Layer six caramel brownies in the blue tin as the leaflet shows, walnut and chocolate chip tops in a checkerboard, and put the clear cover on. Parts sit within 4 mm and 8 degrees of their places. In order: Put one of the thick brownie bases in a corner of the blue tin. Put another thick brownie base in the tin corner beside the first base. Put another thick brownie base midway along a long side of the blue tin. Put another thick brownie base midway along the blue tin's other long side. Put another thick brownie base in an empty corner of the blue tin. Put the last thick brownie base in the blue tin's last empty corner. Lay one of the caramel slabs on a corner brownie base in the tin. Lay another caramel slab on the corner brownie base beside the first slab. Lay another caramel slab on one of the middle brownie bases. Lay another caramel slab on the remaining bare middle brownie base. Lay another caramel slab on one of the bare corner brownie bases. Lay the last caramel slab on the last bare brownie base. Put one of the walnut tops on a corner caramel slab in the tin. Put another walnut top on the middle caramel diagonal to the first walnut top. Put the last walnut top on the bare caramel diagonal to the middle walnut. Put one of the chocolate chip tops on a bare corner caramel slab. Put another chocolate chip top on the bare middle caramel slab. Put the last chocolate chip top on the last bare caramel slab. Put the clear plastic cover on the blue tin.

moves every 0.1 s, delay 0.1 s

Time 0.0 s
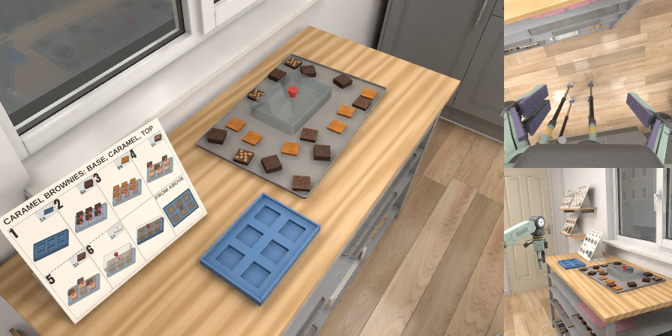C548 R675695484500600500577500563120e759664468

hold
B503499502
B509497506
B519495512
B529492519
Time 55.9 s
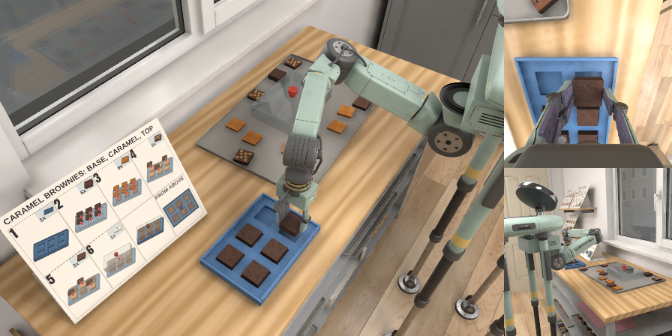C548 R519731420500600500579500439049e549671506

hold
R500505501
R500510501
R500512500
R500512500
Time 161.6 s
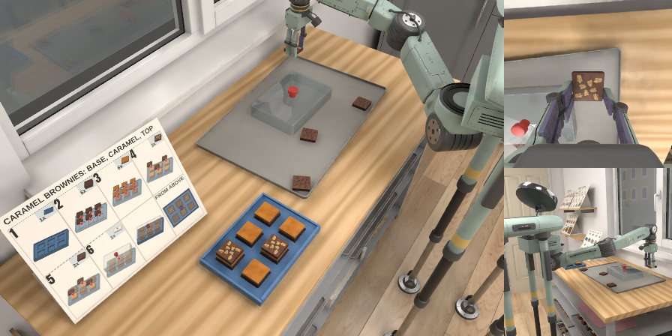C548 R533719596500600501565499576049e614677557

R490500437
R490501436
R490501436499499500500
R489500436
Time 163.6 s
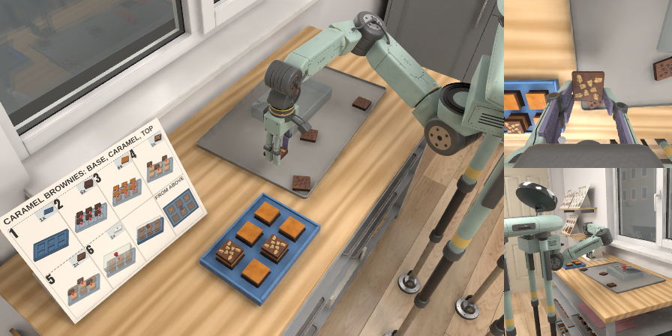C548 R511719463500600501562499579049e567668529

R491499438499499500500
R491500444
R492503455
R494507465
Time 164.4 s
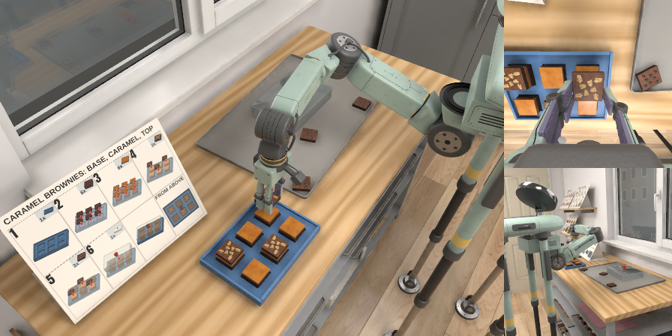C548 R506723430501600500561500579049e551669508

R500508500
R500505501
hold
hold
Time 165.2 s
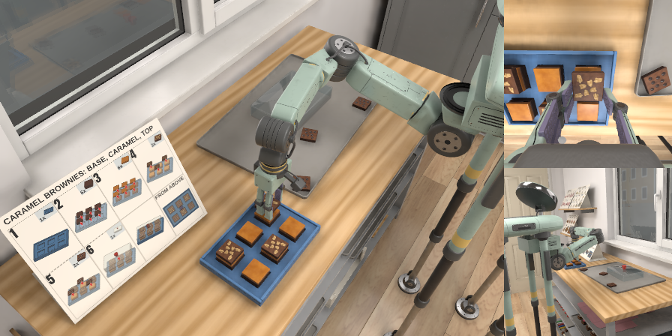C548 R506729430500600500560500580049e551671509

R500512499501500501500
R500510499
R500507500
R500504501
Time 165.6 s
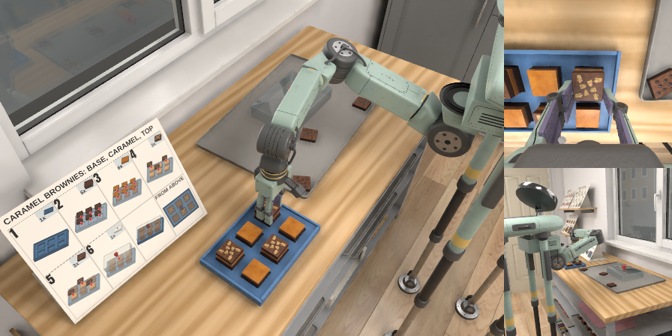C548 R506733430499600501560500580049e550673509

R500502501
R500501500
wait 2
R500501500500500500515
R500501500500500500510
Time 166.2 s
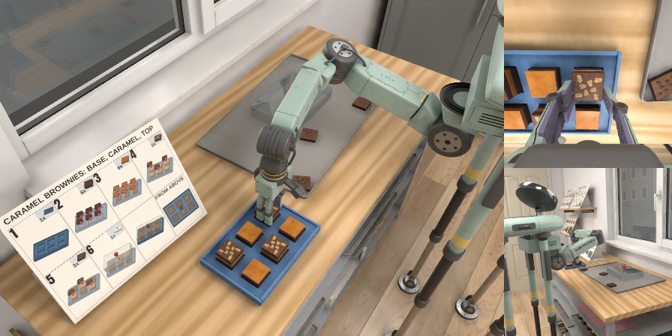C548 R506733430499600500560500580049e550673509

hold
hold
hold
hold
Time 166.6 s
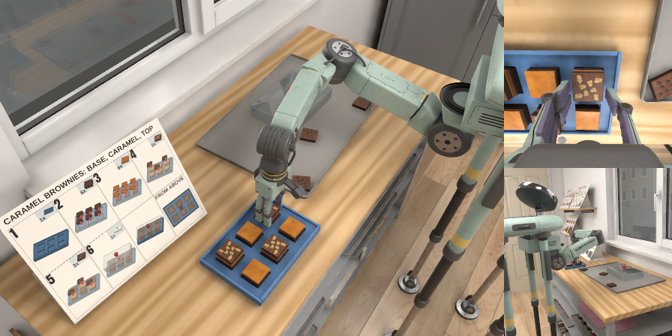C548 R506733430499600500560500580060e550673509

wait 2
R500497500
R500494500499500499500
R500490500
R501487502
R503486507500499500500
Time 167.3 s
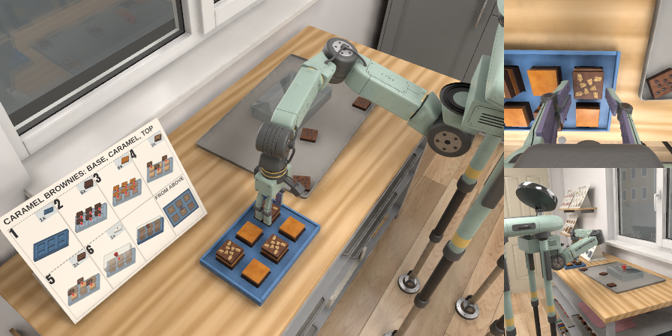C548 R506730430500600499560500580060e551672509

R506486515500498500500
R511489528500496500500
R516492540500495500500
R520496552501494500500
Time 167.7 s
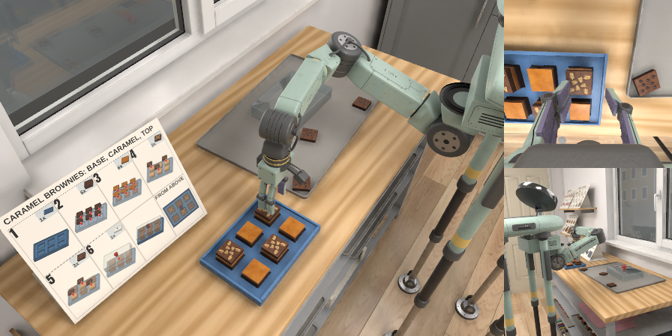C548 R511725442500600499556501583060e558670519

R522499557501493500500
R524500560500492499500
R525500561500492499500
R524500561500492499500
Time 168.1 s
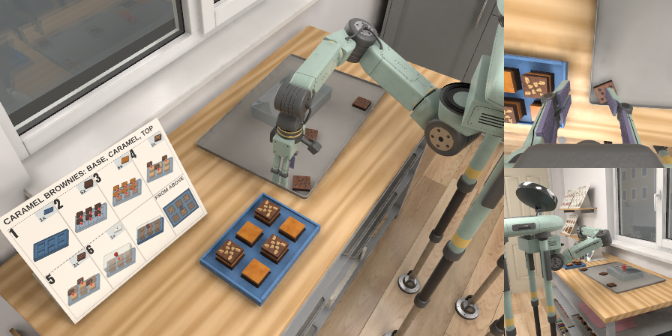C548 R519724463500600499548501588060e575672538

R524501562501492499500e551508536
R524501560501492499500
R524500561501492499500
R523500558500493500500
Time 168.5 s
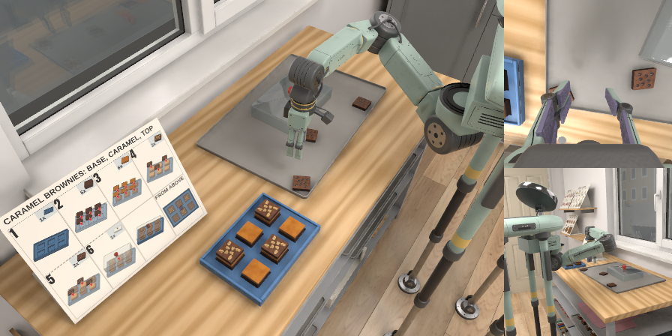C548 R530724488500600500537500593060e597677552

R521501554500493499500e550506517
R518504544501494499500e543494509
R513506534501496499500e532495505
R508510520
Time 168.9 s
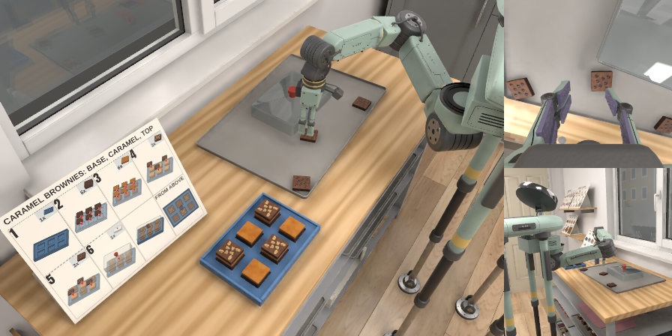C548 R538725509500600500529500596060e615678557

R503513510500499500500
R501513504
R500511501
R500507500
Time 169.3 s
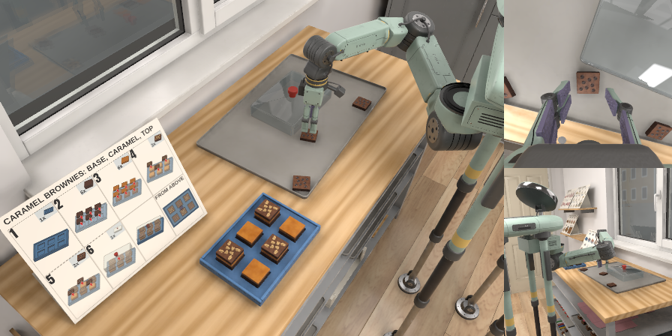C548 R540730513500600499527501596060e618681558

R500505500
hold
hold
hold
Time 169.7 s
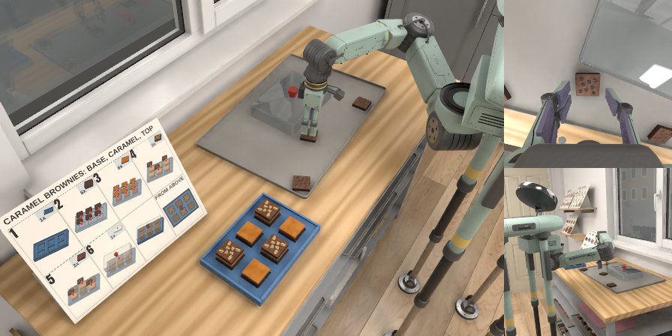C548 R540732513500600500527500596060e618682558

R500506499501500500500
R500512499
R500516499
R500516500
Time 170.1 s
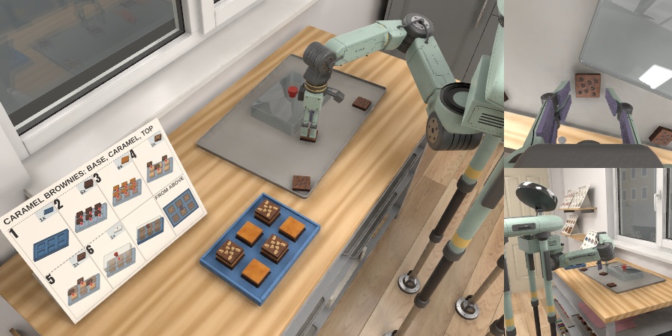C548 R540736513500600501527500596060e617683559

R500514500
R500510500
R500506500
R500504500
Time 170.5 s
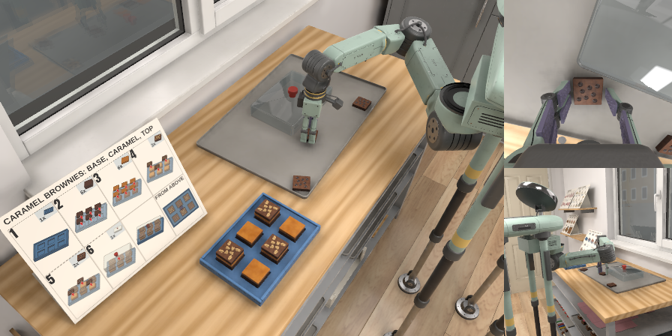C548 R540741513500600500527500596060e617686559

hold
hold
R500500500500500500486
hold
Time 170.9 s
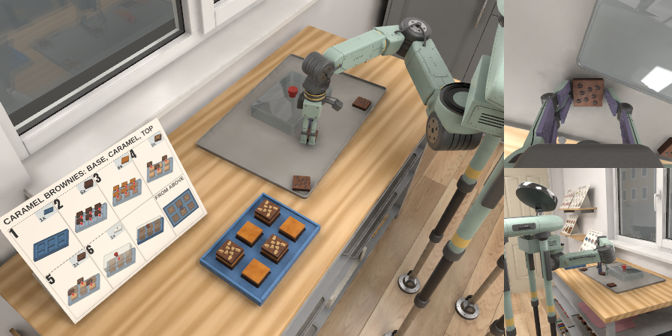C548 R540741513500600500527500596060e617686559

hold
hold
hold
hold
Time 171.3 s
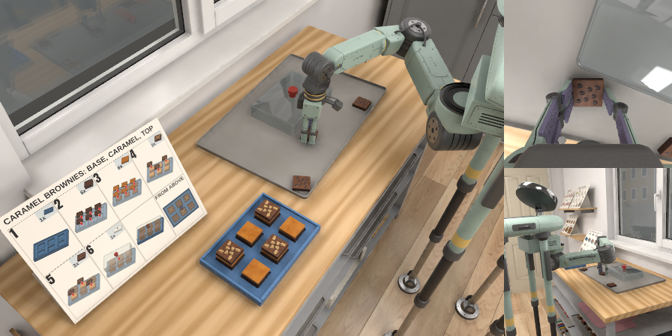C548 R540742513500600500527500596049e617686559

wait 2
R500493500
R500485500
R500475500
R500468498
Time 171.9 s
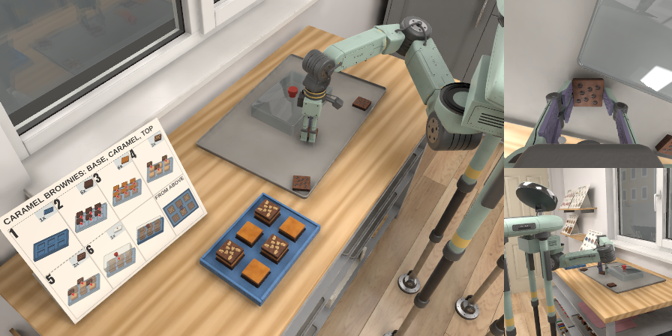C548 R540736513500600500527500596049e617683559

R497464492
R494465484500501499500
R490473471500503499500
R486481459500504500500
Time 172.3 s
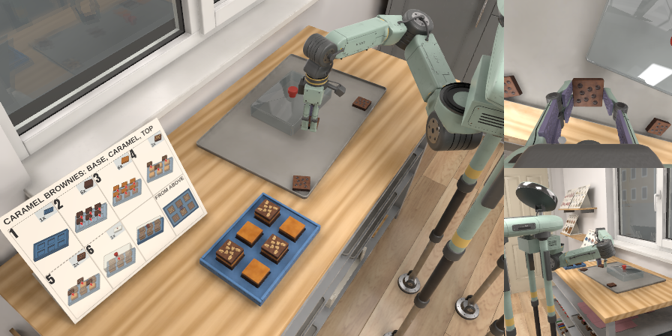C548 R538723508500600500528499596049e611675556

R482490447499504500500
R479496441499505500500e453481478
R478500437500506500500
R478500437500505501500e446494471
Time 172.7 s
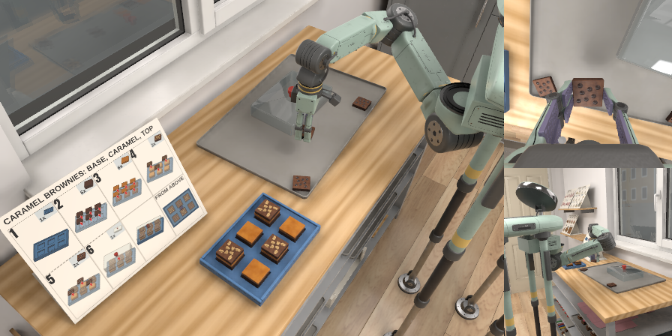C548 R530719486501600501535499594049e592667547

R478500436499505501500e444506469
R479501438499505501500
R479501437499505501500
R478500437499506501500
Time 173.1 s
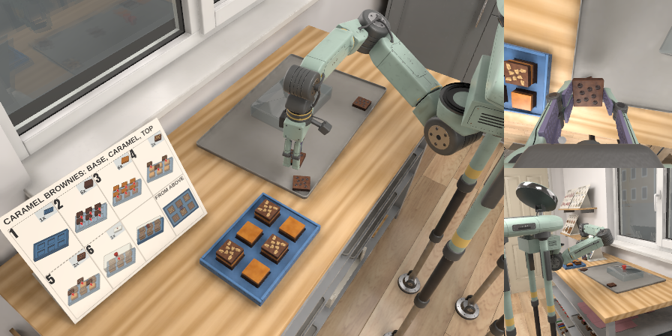C548 R520719456501600500542499591049e569667531

R478500438499506501500e457506453
R478500437500505501500e458511449
R478501437500505500500e463508445
R478501437500505501500
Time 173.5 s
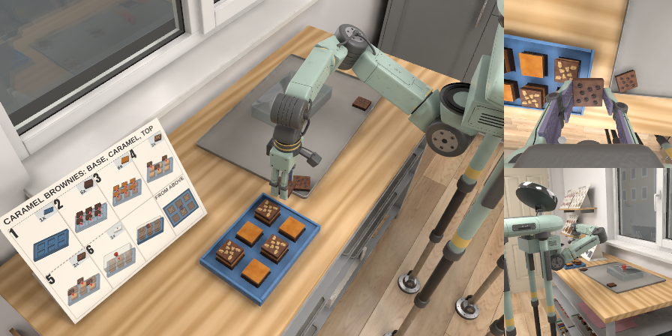C548 R512719433501600501549499587049e552669509

R478501437499505501500
R478501439499505501500
R478500440499505501500
R480501443500505501500
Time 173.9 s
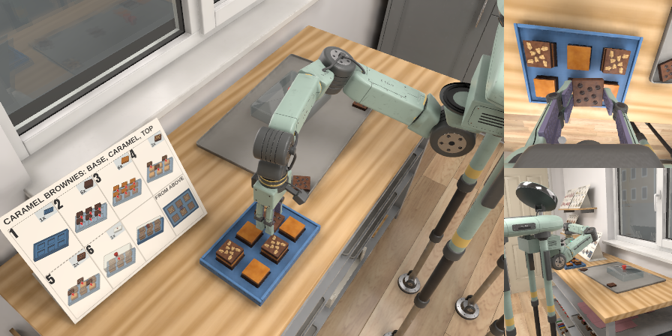C548 R503719407501600500555499583049e543670483

R484504454500504501500
R487507465499503502500
R491511481499502502500
R495513491
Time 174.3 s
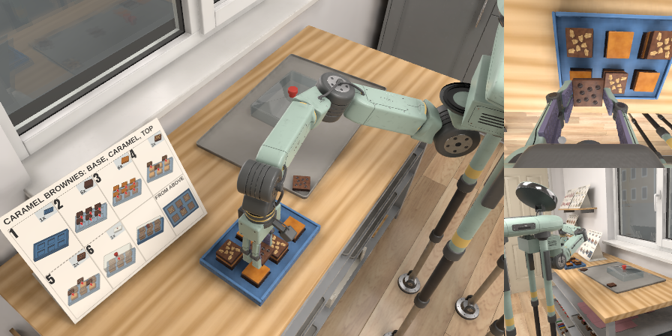C548 R497721389500600500560500580049e541673466

R497513498
R499512500
R500508501
R500505501
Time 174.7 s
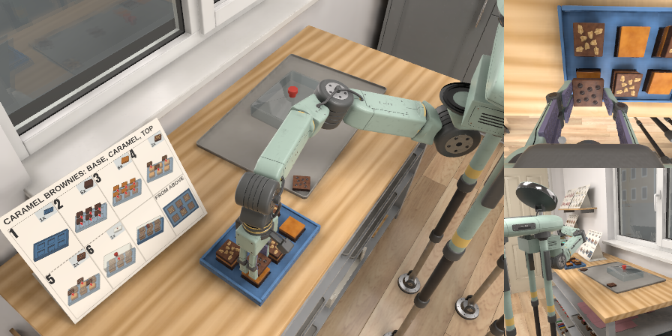C548 R496726388500600500560500580049e541675466

hold
hold
hold
R499504500
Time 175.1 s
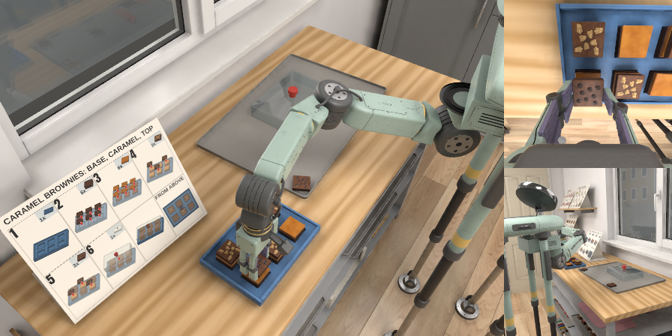C548 R496727388500600500560500580049e541675466

R499509500
R499512500500501500500
R499512500
R500510501
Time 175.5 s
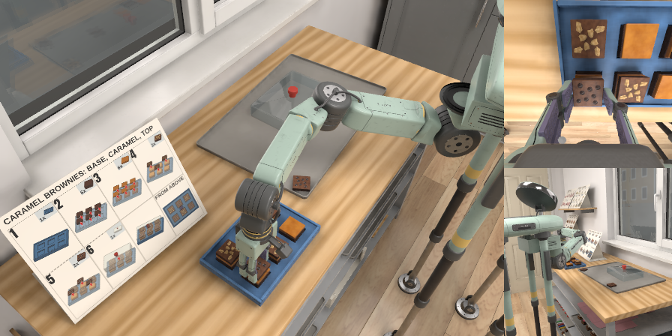C548 R495731388500600500561500580049e540677466

R500507501
R500504500
hold
R500501499
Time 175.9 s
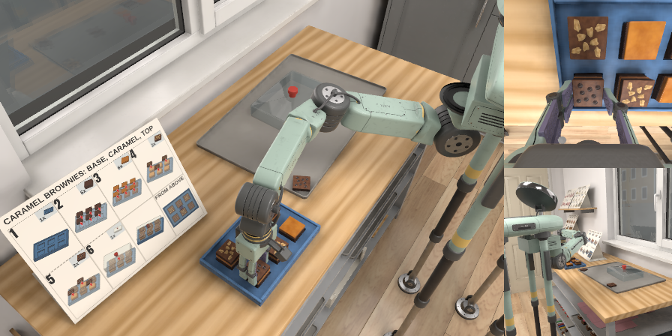C548 R496733388500600500561500580049e540678467

hold
hold
R500501500500500500514
R500501500500500500510
hold
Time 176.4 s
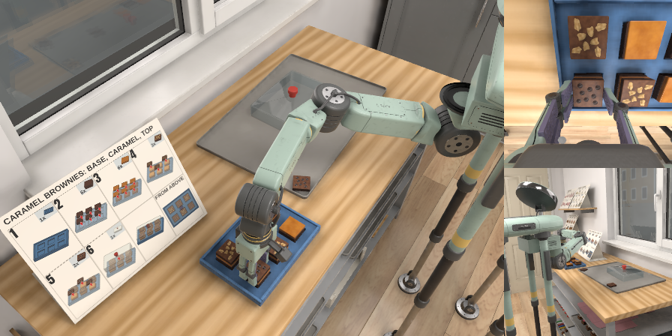C548 R496734388500600500561500580059e540678467

hold
hold
hold
R499497500
R500494500
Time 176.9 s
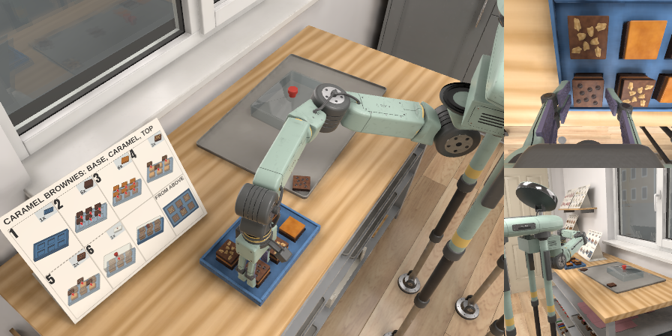C548 R495733388500600500561500580060e540678467

R500490500
R501487502
R503485508500503500500
R505485515500508500500
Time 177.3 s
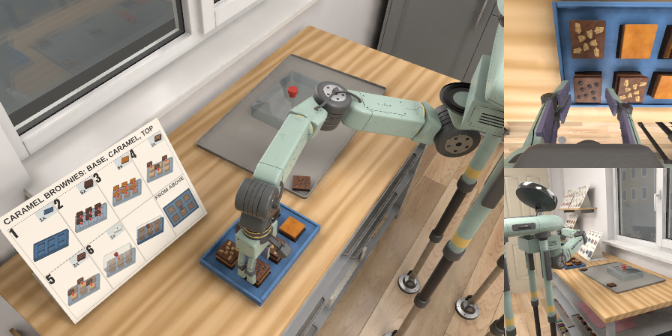C548 R496728389500600500562500579060e540675468

R509489527500514500500
R514492539500519499500
R517496549500524499500
R520499556500528499500
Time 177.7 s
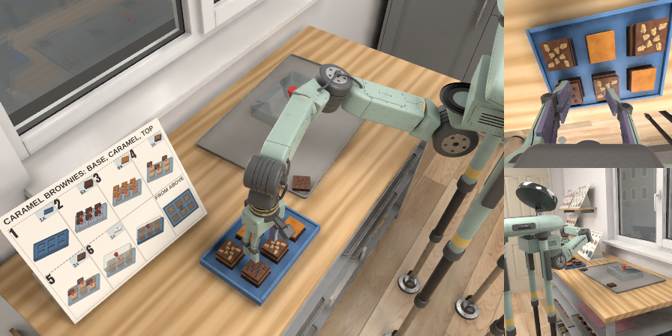C548 R501725404500600500580500560060e543671484

R522500558500530499500e517496560
R523500557500529499500e519501557
R523500559500530499500e525499557
R524500559500530499500
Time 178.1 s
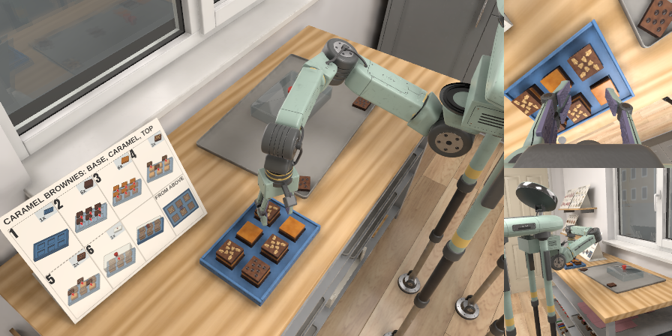C548 R511724429499600499598501521060e552669510

R524500557501530499500e530504551
R525500557501529499500e532509549
R525501556500529499500
R527501558500530499500
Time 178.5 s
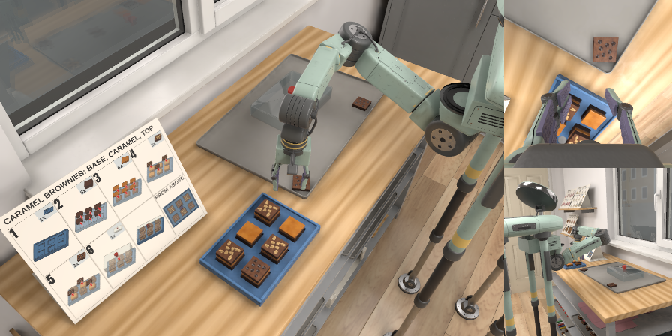C548 R523725455499600499596501473060e567670531

R528500556500530499500
R528500555501530498500
R529500555501530499500
R531500555500529499500
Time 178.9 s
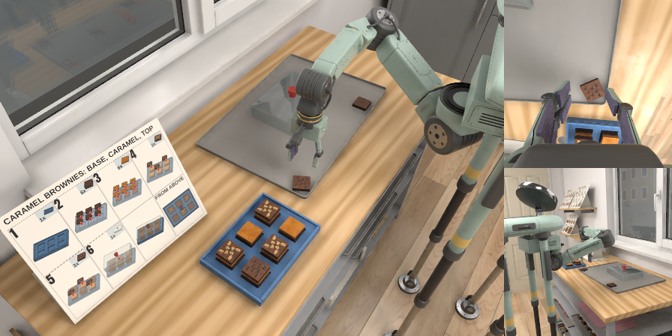C548 R533725475499600500580500439060e590668546

R532500555500530499500
R532500553500530499500
R533500553500530499500
R534500552500529499500
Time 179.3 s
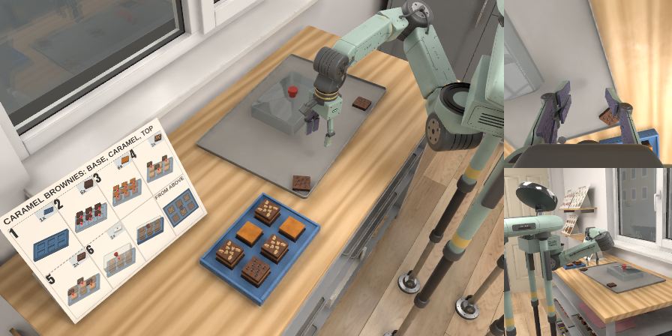C548 R549725501499600499542499409060e618668554

R535500552501529499500
R536500551501529499500
R536500550500529499500
R537500550500529499500
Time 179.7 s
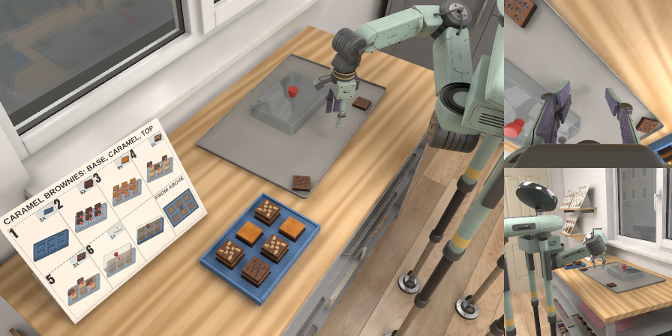C548 R564725522500600499501499400060e646670553

R538500550501530499500
R538500549501530499500
R536500548501528500500
R534501545501526500500
